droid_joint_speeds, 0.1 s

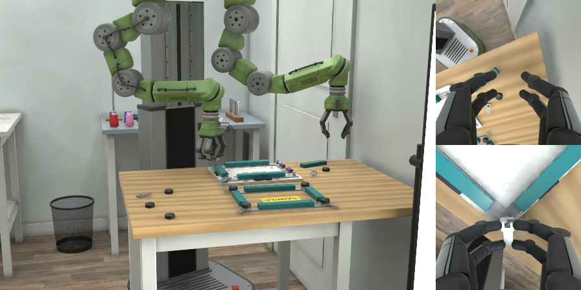R joints -44 -67 75 84 143 113 -106, 232 -53 40, 0 -1 -100, 39 -92 0, 15, tips 18 -16 130, 18 14 130, -18 13 129, -18 -13 130. L joints 30 -22 70 62 55 -142 -110, 413 392 117, 0 0 -100, 71 71 0, 41, tips 19 29 147, 18 -28 147, -18 -28 146, -18 29 146. Torso joints 755. Base. Camera 1862 -1165 509, -80 56 -20, 57 82 0

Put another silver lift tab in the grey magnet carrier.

[-0.04, 0.03, -0.05, -0.01, 0.02, -0.05, 0.07, 1.00, 0.000, 0.000, 0.000, 0.000, 0.000, 0.000, 0.000, 0.000, 0.000, 0.000, 0.000, 0.000, 0.00, -0.01, 0.00, 0.00, 0.00, 0.00, 0.00, 0.67, 0.000, 0.000, 0.000, 0.000, 0.000, 0.000, 0.000, 0.000, 0.000, 0.000, 0.000, 0.000, 0.000, 0.000, 0.000, 0.00]
